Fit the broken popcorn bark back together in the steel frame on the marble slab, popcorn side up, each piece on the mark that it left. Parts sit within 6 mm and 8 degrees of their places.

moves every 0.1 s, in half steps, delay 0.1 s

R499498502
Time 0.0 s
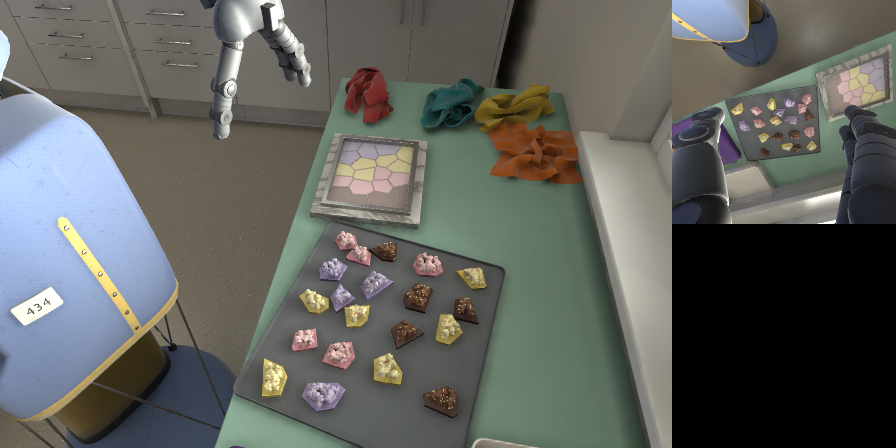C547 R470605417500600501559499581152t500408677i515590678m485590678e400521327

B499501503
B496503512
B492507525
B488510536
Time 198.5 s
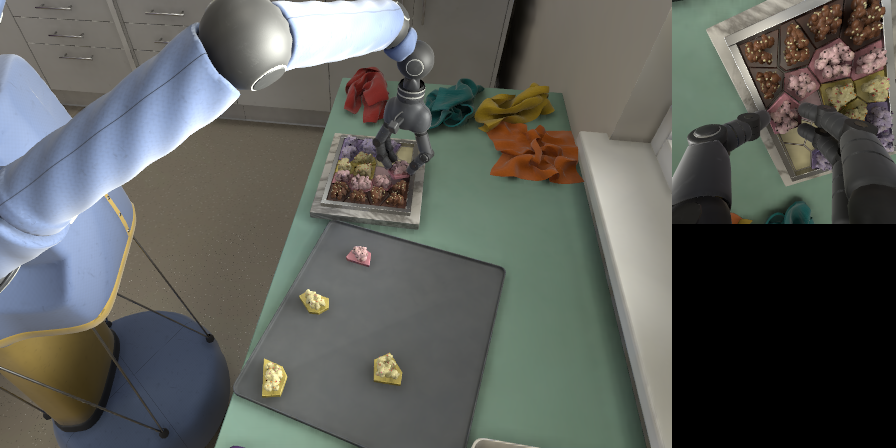C547 R537692479494600496419497558036t500470677i515528678m485530678e469574401

R497516503499498502500e515532511
R496514501
R498508500t500506498i500497499m500494499
Rt500502500i500499500m500498500
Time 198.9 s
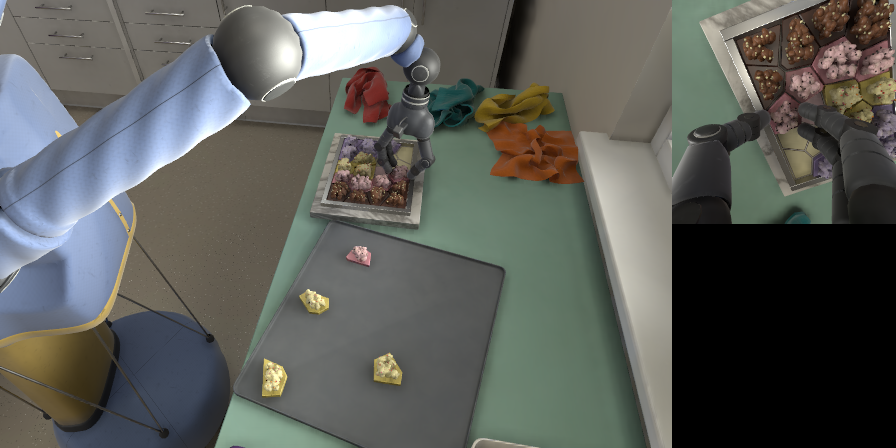C547 R537696479490599495418495557036t500470677i515528678m485530678e471579403

R496498501t500499500i500501500m500501500
R496492501t500498500i500502500m500502500
R498484500t500498500i500502500m500502500
R497470497
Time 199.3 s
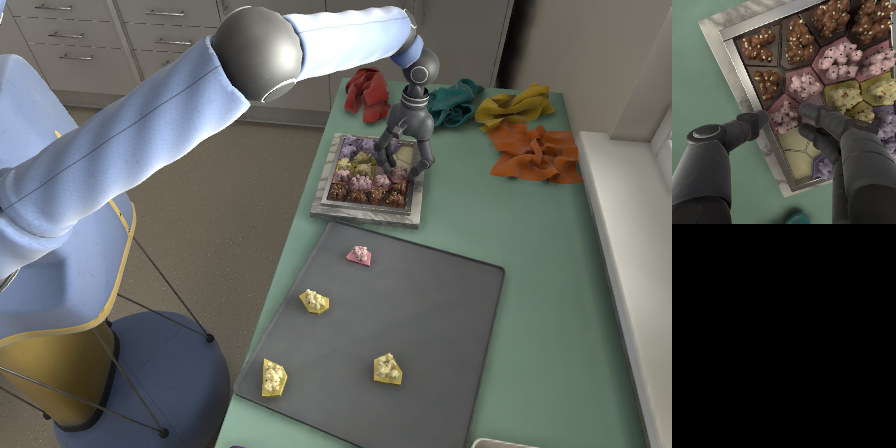C547 R537696479491599495418495557040t500469677i515529678m485532678e471579403

R494460491500502500500t500496500i500504500m500503500
R486470477500506498500m500501500
R477484458500508498500
R468492430501512498500
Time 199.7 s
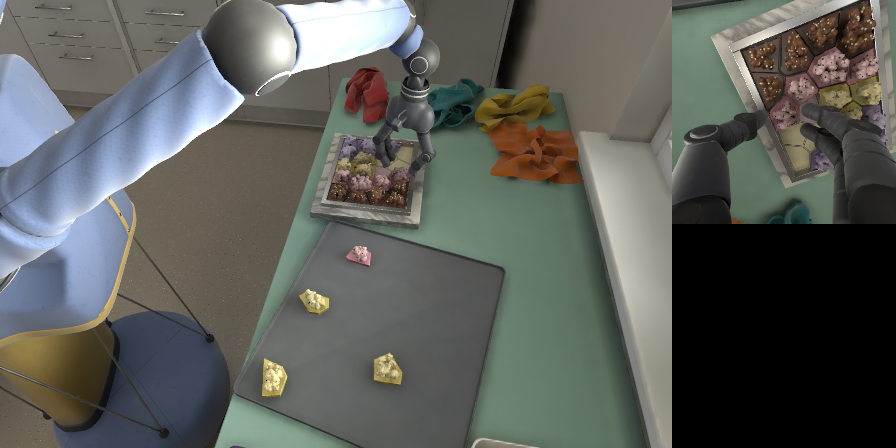C547 R536690477491600495419496558046t500465677i515533678m485534679e470575399

R459496409501516496500
R453496392501518496500e500482366
R449496387503518495500e493484362
R447496383503520495500e487490357
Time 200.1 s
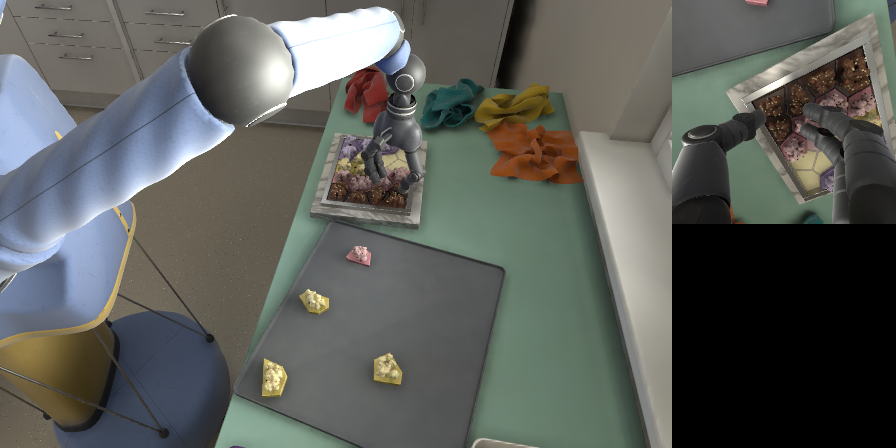C547 R528689458495600497426498567047t500464677i515534678m485534679e470570373

R447498383501520496500e483496362
R450500389501520498500e477500372
R455504400501518498500
R464512420500514498500
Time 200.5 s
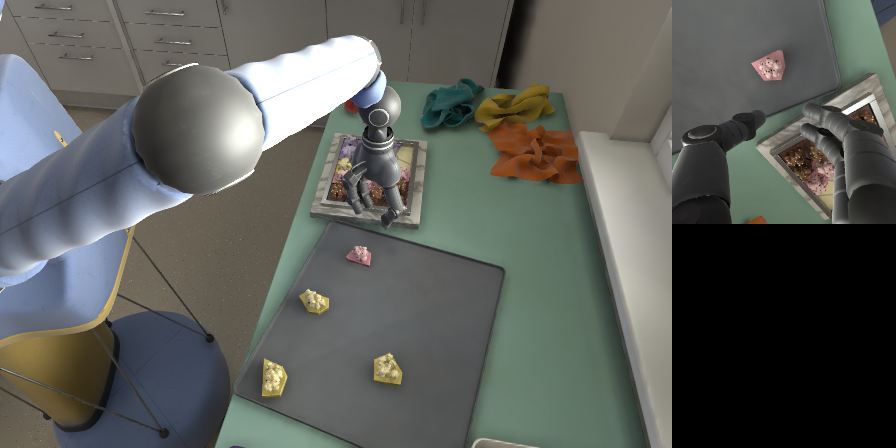C547 R516689432499600500437499577047t500464677i515534678m485534679e465568342

R474518447500508500500
R485522471500506500500
R491522488
R495516497
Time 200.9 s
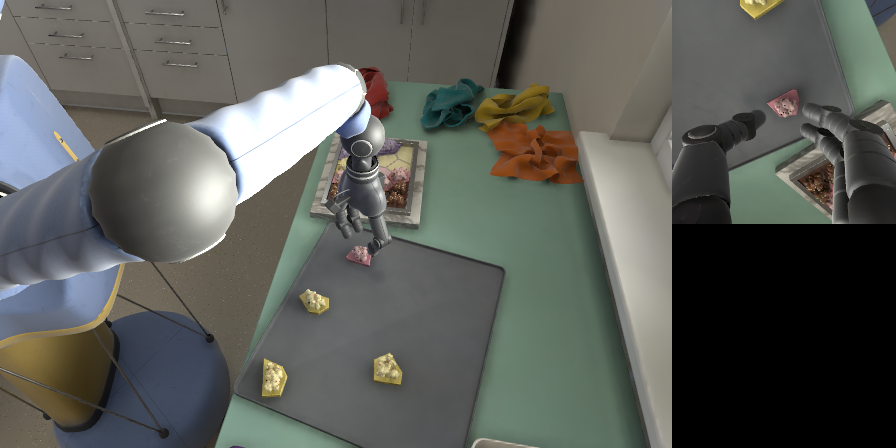C547 R510693419501600501443499582047t500464677i515534678m485534679e462571327

R498508500
hold
hold
hold
